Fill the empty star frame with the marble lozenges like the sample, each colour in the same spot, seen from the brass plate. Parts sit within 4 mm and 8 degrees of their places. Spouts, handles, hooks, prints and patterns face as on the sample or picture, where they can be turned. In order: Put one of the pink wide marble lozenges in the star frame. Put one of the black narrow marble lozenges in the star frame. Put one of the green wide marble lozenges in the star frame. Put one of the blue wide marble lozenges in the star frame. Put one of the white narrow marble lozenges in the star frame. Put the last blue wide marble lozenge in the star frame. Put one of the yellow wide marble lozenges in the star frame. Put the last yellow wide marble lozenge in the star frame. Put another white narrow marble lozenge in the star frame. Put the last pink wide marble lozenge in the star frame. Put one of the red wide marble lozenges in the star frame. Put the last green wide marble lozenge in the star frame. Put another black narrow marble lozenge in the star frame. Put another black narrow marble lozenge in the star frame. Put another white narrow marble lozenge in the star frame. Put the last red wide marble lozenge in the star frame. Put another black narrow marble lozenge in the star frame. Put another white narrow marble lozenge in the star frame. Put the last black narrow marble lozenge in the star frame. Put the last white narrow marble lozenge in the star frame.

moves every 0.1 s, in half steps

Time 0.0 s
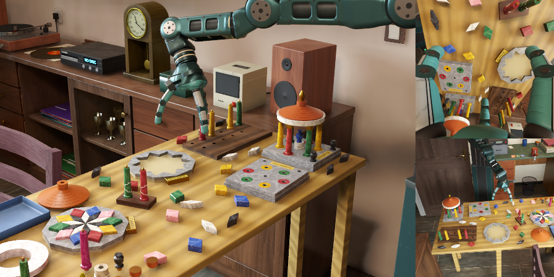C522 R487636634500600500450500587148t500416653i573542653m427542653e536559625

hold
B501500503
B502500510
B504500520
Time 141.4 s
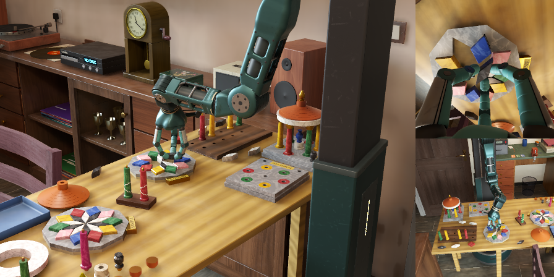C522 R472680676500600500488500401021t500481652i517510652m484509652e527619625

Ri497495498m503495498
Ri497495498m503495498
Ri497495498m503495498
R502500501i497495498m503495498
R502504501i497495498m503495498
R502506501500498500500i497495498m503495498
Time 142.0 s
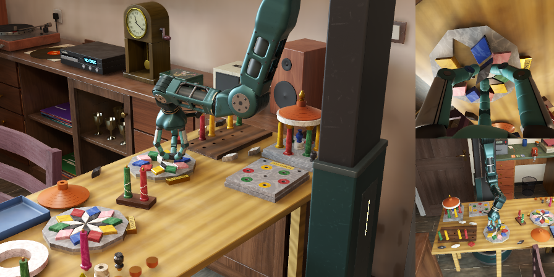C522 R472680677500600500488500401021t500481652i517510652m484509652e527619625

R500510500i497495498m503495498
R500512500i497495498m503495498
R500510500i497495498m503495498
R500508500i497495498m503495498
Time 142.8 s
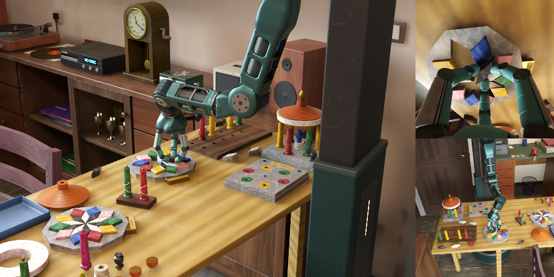C522 R472683677500600500489500401021t500481652i517510652m484509652e527619625

Rt500506498i497496499m502496499
Rt500502499i499499500m501499500
Rt500499500i501500500m499500500
Rt500499500i501501500m499501500
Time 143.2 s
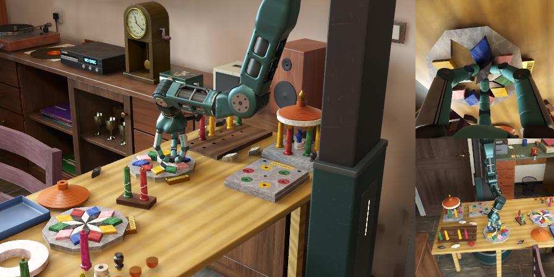C522 R472683677500600500489500401023t500479653i517510652m484509652e527619625

Rt500499500i502501500m498501500
Rt500498499i503502500m497502500
Rt500498499i504502500m496502500
Ri504502501
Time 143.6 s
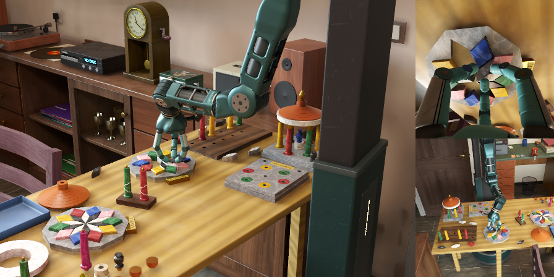C522 R472683677500600500489500401027t500477652i518511651m482510651e527619625

Rt500499500i504502501m497502501
hold
Rm498501501
Rm498501501
hold
R500498500t500496500i506503501m494503501
R500484500500502500500i507504501m493504501
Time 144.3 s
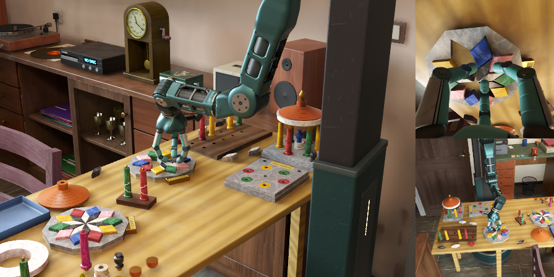C522 R472683677500600500489500401036t500474652i523513652m478513652e527619625

R502462501500506500500t500496500i505503501
R506436499500512500500i501500500m499501500
R513418497500518500500i498499500
R526408493500522500500
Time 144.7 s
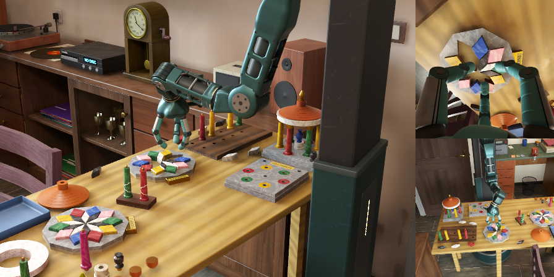C522 R474668676500600501478501402042t500472652i525515653m474515653e527619625

R542404490498524499500m501499500
R561414485498526499500
R579428482498526499500
R595448479498526499500
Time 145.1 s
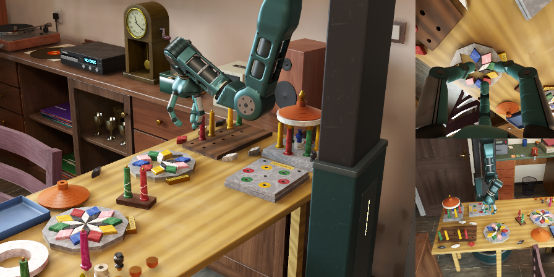C522 R488651673499600500461500408040t500472652i524514652m475514652e531620623

R603466478498528499500
R610482479498528499500
R613494482500530497500
R612500486500530497500
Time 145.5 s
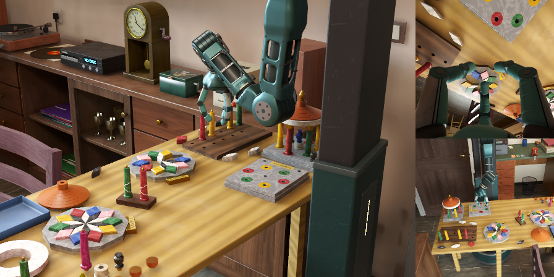C522 R511647669499600500442500418040t500472652i524514652m475514652e542622616

R613500489500532497500
R613500494500532497500
R612500499500534497500
R611502503501536498500
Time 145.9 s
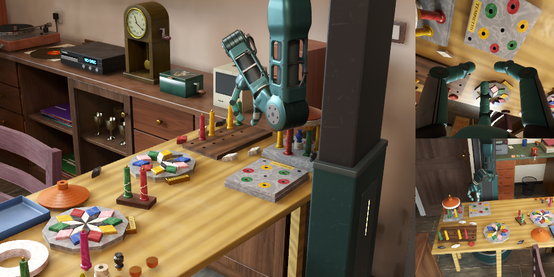C522 R535647668499600500424499435040t500472652i524514652m475514652e550621607

R612502509501536498500
R609502515500536497500
R610500520500538497500
R608500526500540497500
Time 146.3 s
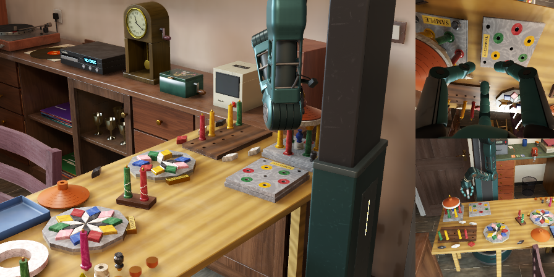C522 R558647671499600500409499458040t500472652i524514652m475514652e547621605

R602500529500538497500
R600500533501538498500
R597502536501540498500
R593504538500540497500
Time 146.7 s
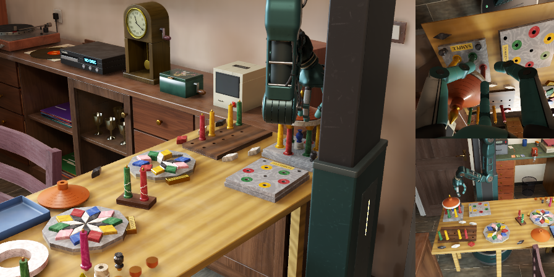C522 R579648678499600500401499486040t500472652i524514652m475514652e547622617

R589506539500538497500
R585514538500538497500
R579522536500538497500
R573534534501538498500
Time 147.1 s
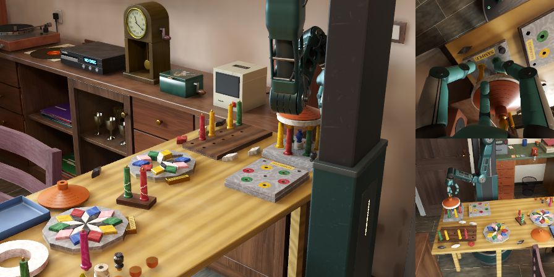C522 R597651685499600500401499514040t500472652i524514652m475514652e554619631

R564544532501538498500
R555558527501538498500
R546568522500538497500
R533576517500538497500
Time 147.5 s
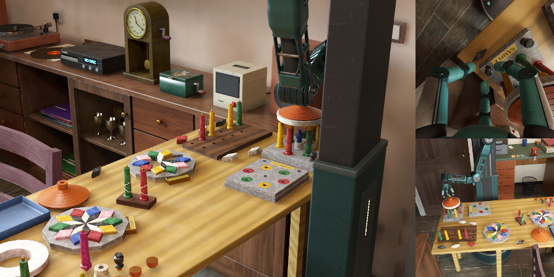C522 R608664691500600500409500541040t500472652i524514652m475514652e560616640

R523578513501538498500
R515574507500534500500
R510564503500530500500
R504548501501522498500
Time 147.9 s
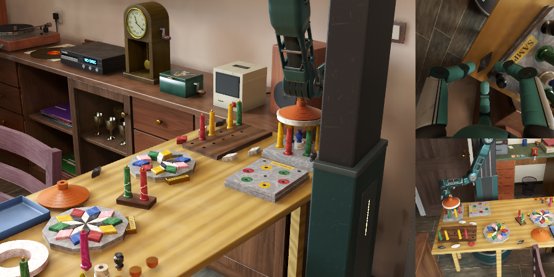C522 R611679692500600500421500562040t500472652i524514652m475514652e565613646

R500534500501516498500
R499518502
hold
hold
hold
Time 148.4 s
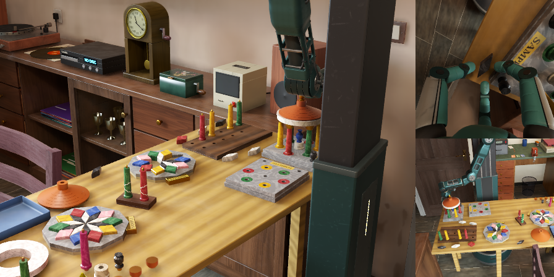C522 R611683693500600500425500566040t500472652i524514652m475514652e566612648

R498508499500492500500t500504500i496498500m504497500
R498516499500486500500
R497520500t500504500
R497520500500496500500t500502499i496498498m504498498
